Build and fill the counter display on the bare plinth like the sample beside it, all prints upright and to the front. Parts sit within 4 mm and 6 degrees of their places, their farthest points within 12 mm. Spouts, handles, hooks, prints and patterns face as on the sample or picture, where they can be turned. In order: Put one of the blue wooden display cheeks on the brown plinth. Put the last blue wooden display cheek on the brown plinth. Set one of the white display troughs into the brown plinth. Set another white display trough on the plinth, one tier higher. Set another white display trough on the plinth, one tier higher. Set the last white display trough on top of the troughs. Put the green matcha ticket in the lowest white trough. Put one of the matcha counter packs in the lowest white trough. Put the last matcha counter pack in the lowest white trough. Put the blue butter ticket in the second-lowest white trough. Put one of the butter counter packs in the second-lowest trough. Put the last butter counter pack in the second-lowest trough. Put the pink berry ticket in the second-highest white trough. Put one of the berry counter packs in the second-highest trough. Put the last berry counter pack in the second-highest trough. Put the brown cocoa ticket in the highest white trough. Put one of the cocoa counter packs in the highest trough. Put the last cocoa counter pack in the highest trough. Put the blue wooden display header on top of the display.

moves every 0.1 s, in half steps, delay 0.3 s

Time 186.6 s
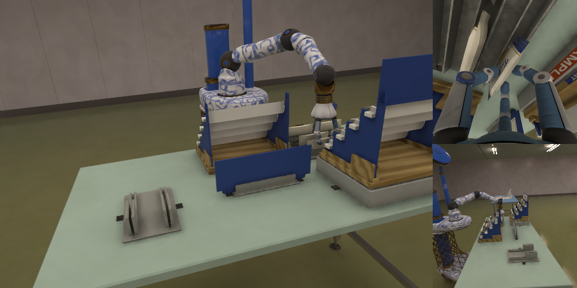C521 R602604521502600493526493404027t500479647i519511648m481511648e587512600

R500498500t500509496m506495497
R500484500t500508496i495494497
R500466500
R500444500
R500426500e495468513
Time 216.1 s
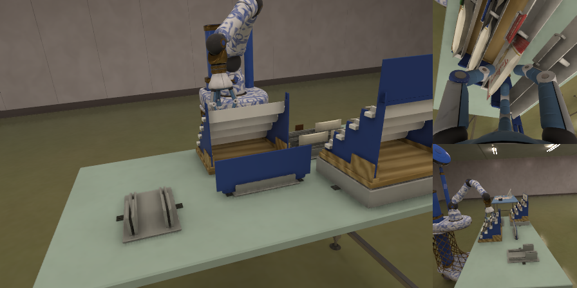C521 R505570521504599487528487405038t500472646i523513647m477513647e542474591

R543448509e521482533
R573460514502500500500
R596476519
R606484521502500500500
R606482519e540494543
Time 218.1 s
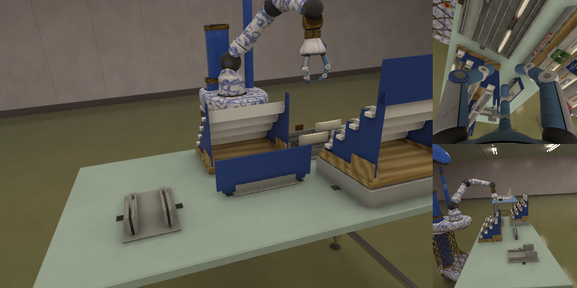C521 R599545539502600491527491404043t500471646i525515647m475515647e575476622

R599506517e531546478
R581536513502500498500e529548480
R560564509e527544487
R534580505e524532501
R512586503e519524508
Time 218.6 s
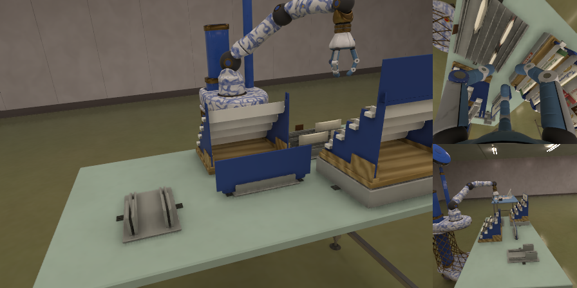C521 R628545544502600492527492404043t500471646i525515647m475515647e584489617

R502588500e516524510
R498590500
R498588500
R498588500
R500586500
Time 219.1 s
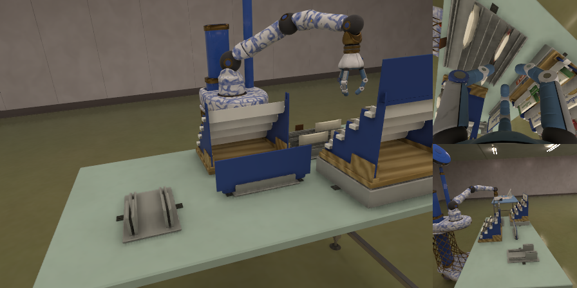C521 R634568545502600493527493404043t500471646i525515647m475515647e589497618

R500578500
R498562500e513530499
R498542500
R500522500
hold
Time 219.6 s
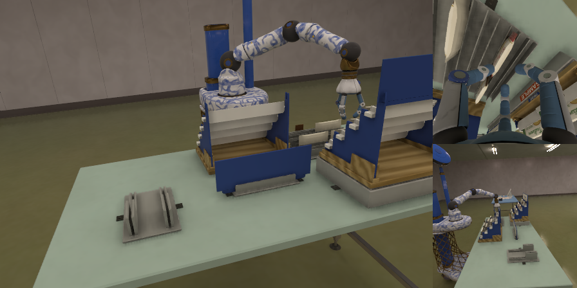C521 R634591545502600493527493404043t500471646i525515647m475515647e593506617

hold
hold
hold
R500508500500502500500
R502518500
R502528500
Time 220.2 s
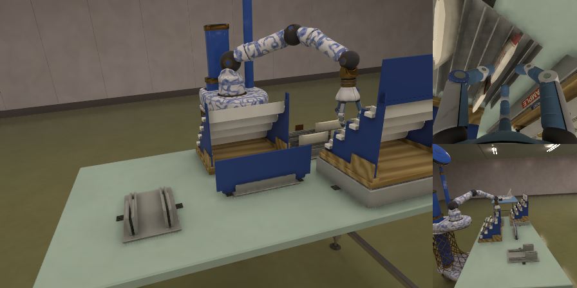C521 R634595545502600493527492404043t500471646i525515647m475515647e593507617

R500534500
R500530500
R500522500
hold
hold
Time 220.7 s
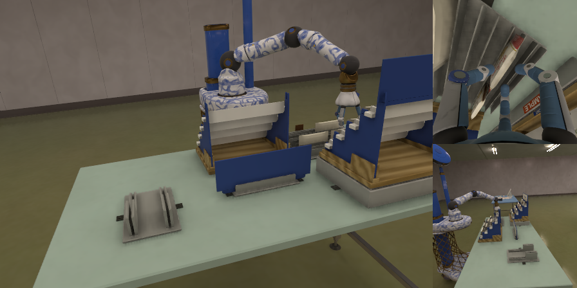C521 R635602545502600493526493404043t500471646i525515647m475515647e594511615

R500500500
hold
Rt500503501i497498501m503498501
hold
Rt500504501
Rt500505500i496498500m503498500
Rt500506500i496498500m504498500
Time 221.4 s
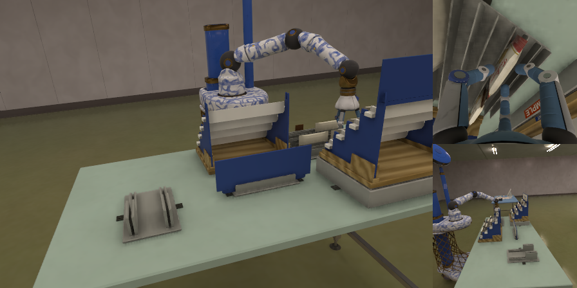C521 R635604545502600493526492404040t500472647i524514647m475514647e594512615

Rt500506499i496498499m504498499
Ri495497499m504497499
Rt500503499i495497499m504497499
Rt500505498
Rt500506498i495496499
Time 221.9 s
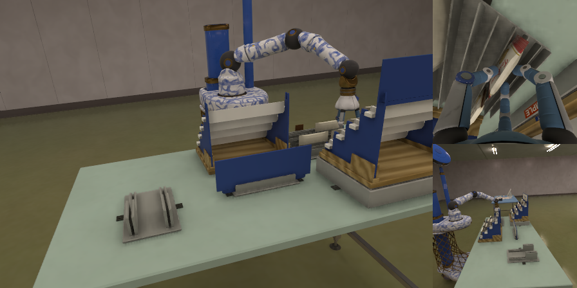C521 R635604545502600493526492404029t500479647i520512648m480512648e594512615

Rt500508497i495496498m504497499
Rt500509497i495494497
Rm504496499
R500496500i495493497m504495498
R500484500
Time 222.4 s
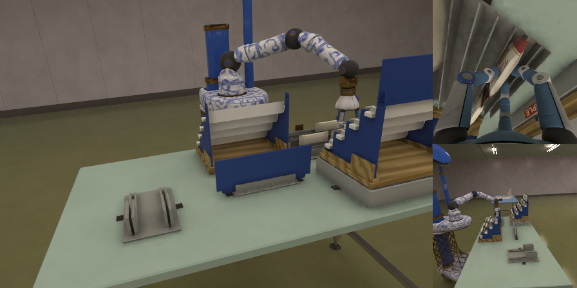C521 R635604545502600493526492404025t500480647i517511648m482511648e594512615

R500466500
R500444502
R500424500e492468510
R498414500
R500412500
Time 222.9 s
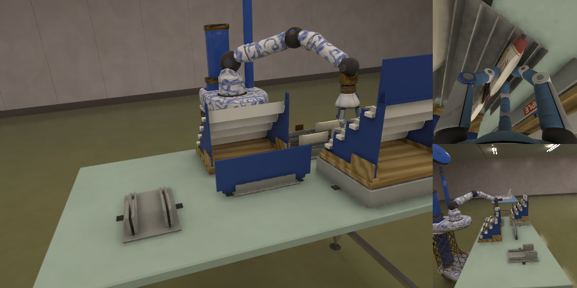C521 R635599545502600493526492404024t500481647i517510648m482511648e593508616

R500410500
R496412499
R488410497
R476412497e482464506
R456420495
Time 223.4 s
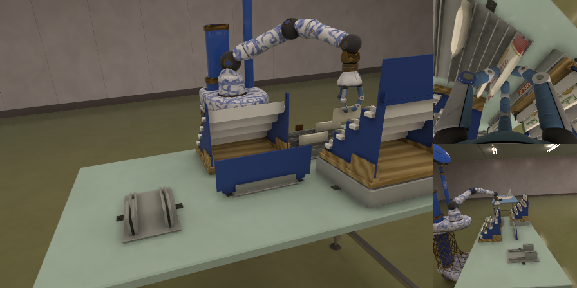C521 R635575545503600493526492404024t500481647i517510648m482511648e589498618

R438432493
R419450489498500500500
R404466488
R397478486e466456515
R395486484500500502500
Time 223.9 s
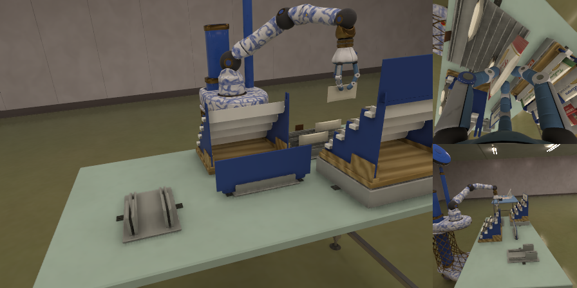C521 R623554544503600492526492404024t500481647i517510648m482511648e582484621

R393490485498500502500
R393492485
R393492485498500502500
R395490486e464474498
R393490485e464478494
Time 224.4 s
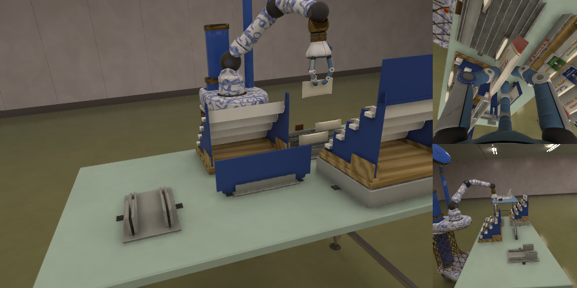C521 R594549539504599490526490404024t500481647i517510648m482511648e571472623

R395490486498500502500e463478490
R393490485e461480490
R393492485498500500500e462484486
R397504484
R407520486
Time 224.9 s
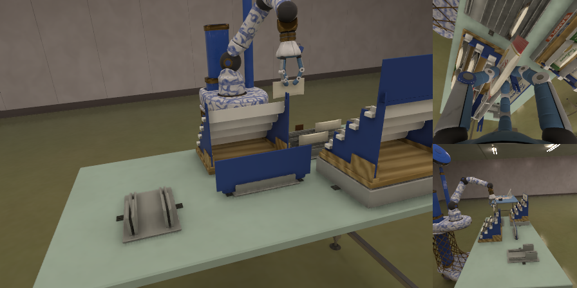C521 R565546535503599488526488404024t500481647i517510648m482511648e559465621

R432544492498500502500
R458562495
R482558498
R494542499
R500520500
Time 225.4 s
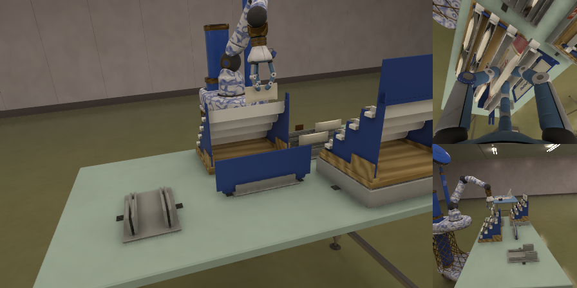C521 R541553532504599487526486405024t500481647i517510648m482511648e553465614

hold
hold
R500500500
hold
R501500496504500501500
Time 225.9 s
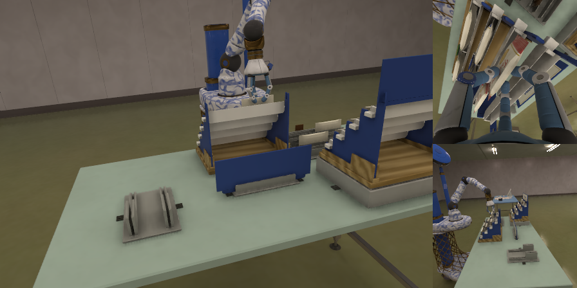C521 R540560531503599487526486405024t500481647i517510648m482511648e554466612

R501500494507502504500
R501508494507502504500
R501514494506502501500e514516483
R500518498e513514486
R500520500
R500524500
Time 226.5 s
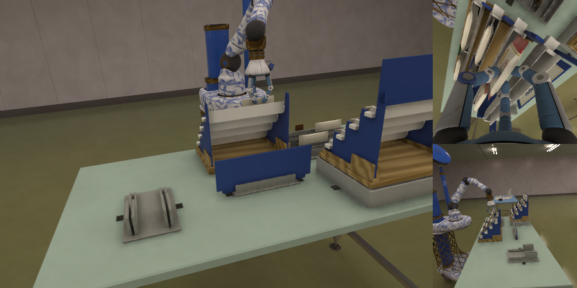C521 R540562530501600491526491404024t500481647i517510648m482511648e557469609

R500526500
R500524500
R498516500
R500508500
hold
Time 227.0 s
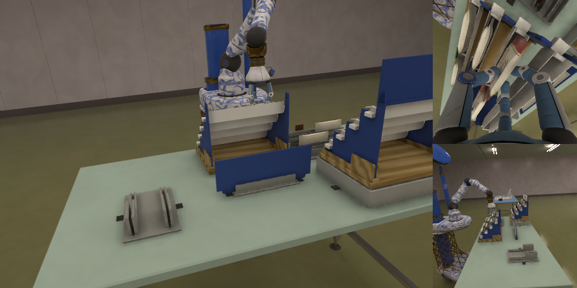C521 R540568530501600492525492404024t500481647i517510648m482511648e558471606

hold
hold
Rt500497499i503502500m497502500
hold
Rt500497499
Rt500496499i503501499m497502500
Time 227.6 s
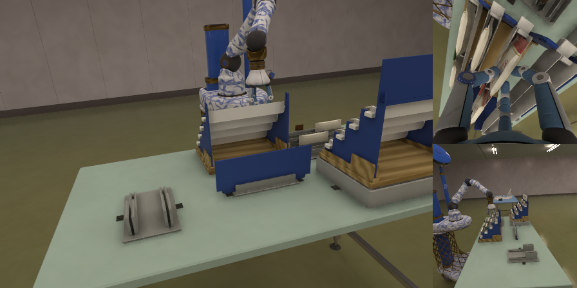C521 R540570530501600492525492404025t500480647i517510648m482511648e558472606

Rt500494500i503502500m498501500
Rt500494501i503501500
Rt500497501i502501500m499500499
hold
hold
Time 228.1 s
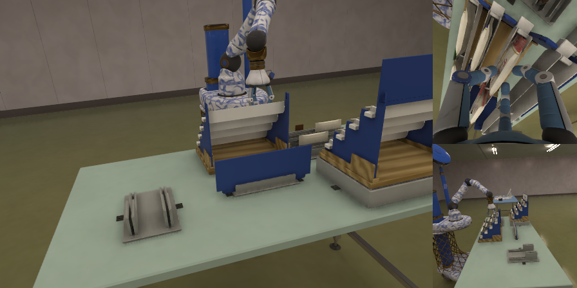C521 R540570530501600492525492404035t500474646i521513647m478514648e558472606

R500484500t500505500i495497500m505496500
R500466502m504497500
R503444505t500505500m504497500
R512434511t500505500i497498500m503498500
R534456534t500503499i496497498m504498498e502478549
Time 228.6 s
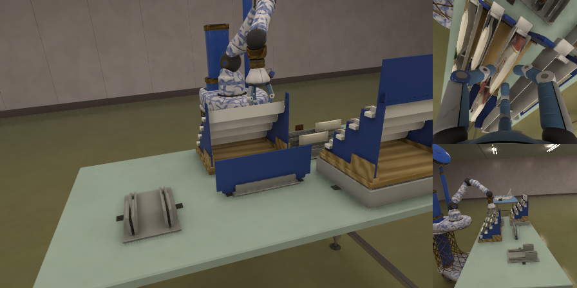C521 R540566530502600492525492404031t500475647i520512647m481511647e558470607

R555486557500500500500t500506497i492495496m508495496e509480561
R567514568t500501499i498499499m501499499e513484562
R567534568500500500500t500503499i496498499m503498499
R567544568t500505499i494497498m505497498
R567544568500502500500t500507498i492495496m508495496
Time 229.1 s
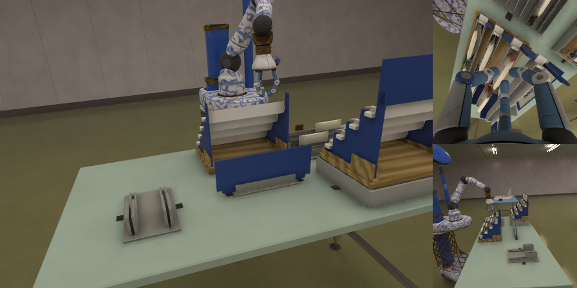C521 R551558541502600491525491404016t500482645i513507645m487507644e558464621

R567544568t500498502i505503502m496503502
R569544568498500498500e521504543
R569544570m492505504e523508544
R567544570
R567544568
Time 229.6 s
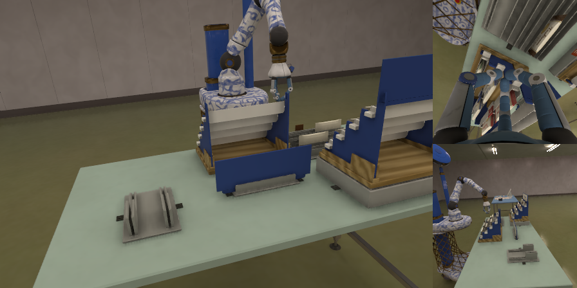C521 R570571560502599490524490404015t500483646i513507645m487507645e562464634

R567542568500502498500
R567544568
R566546565e533526538
R550556552
R536564534498500500500
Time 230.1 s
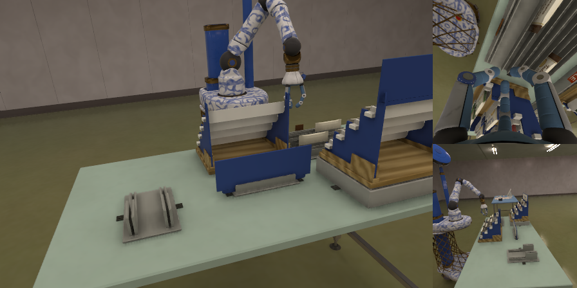C521 R589583579503599490523489403022t500481647i516510646m484510646e569468645

R517554516
R505538505500500498500
R500520502
R498506500
hold
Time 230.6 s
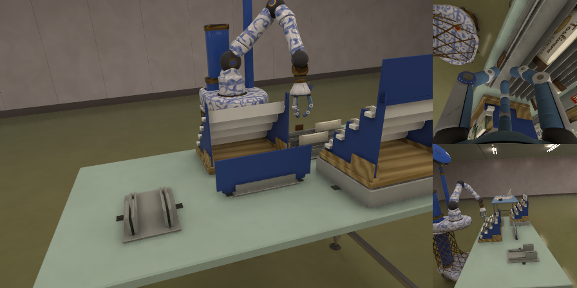C521 R597597587503599489523489403022t500481647i516510647m484510646e578476647

hold
R498510498
R498524498502500500500
R499534496
R500538498
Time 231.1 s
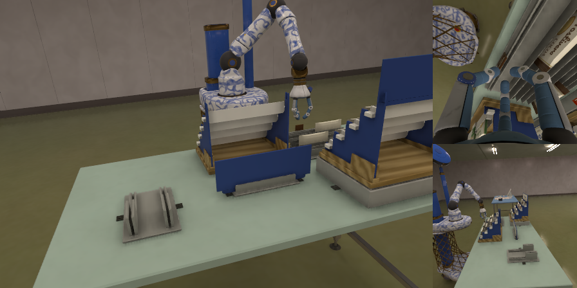C521 R597599587503599489523489403022t500481647i516510647m484510646e579476645

R499534504
R499522506
R497512505
hold
hold
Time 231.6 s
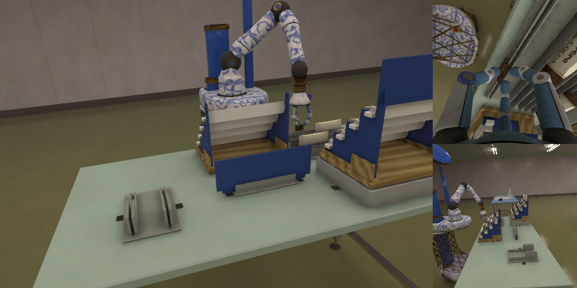C521 R597608588503599490523490403022t500481647i516510647m484510646e582480641

hold
Rt500505499i497498500m503498500
R500498500500498500500
Rt500505499
R500500500t500505499
Rt500505499
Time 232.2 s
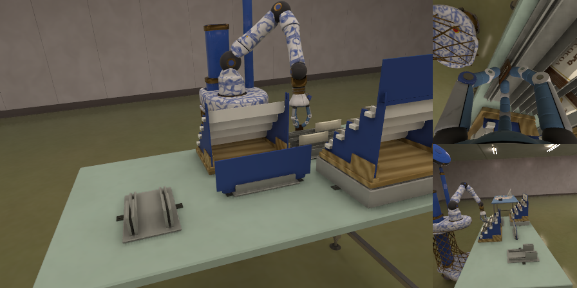C521 R597609588503599490524490403017t500485646i515509647m485509647e582480640

Rt500505499
Rt500506498
Rt500505499
hold
Rt500504499i500498500m500498500
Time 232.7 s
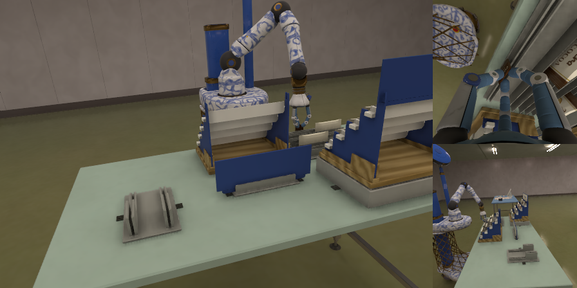C521 R597609588503599490524490403011t500491645i513508647m487508647e582480640

Rt500505499i500497500m500497500
Ri500496500m500496500
R500496500i500495499m500495499
R500484500t500505498m501494499e497496512
R498468498e490486520
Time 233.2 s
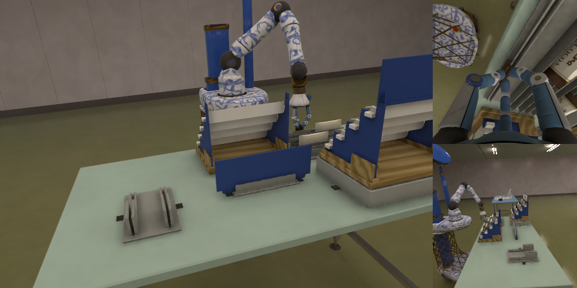C521 R597609588503599490524490403011t500492646i513509647m486509647e582480640

R493446492e475472523
R485428486e463462521
R469424473e459460510
R454428457e459464493
R440438444e461470479
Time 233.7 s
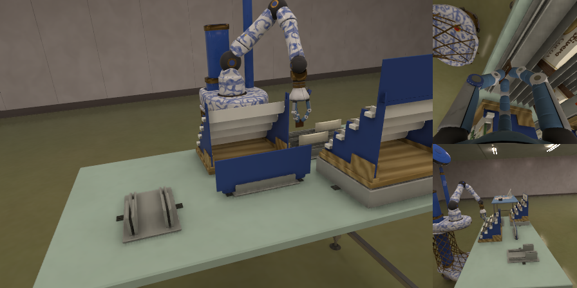C521 R595597586503599490524490404010t500492647i514508647m487508647e577474645

R432446436e466476470
R430450434e468480467
R430450434e470482467
R430450436502498502500e473486465
R430450436e475490466
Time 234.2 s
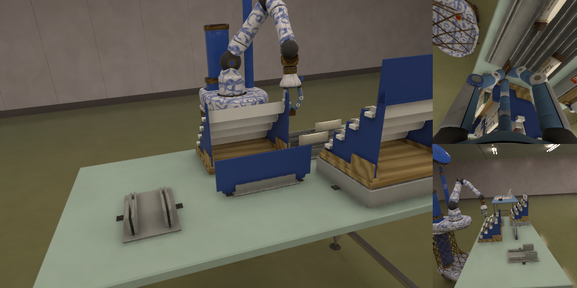C521 R579580571503599490524490403010t500492647i514508647m487508647e566466639

R432450434e477492466
R430450434e479494465
R430450434e481498463
R432450434e482500459
R430450436e485502458
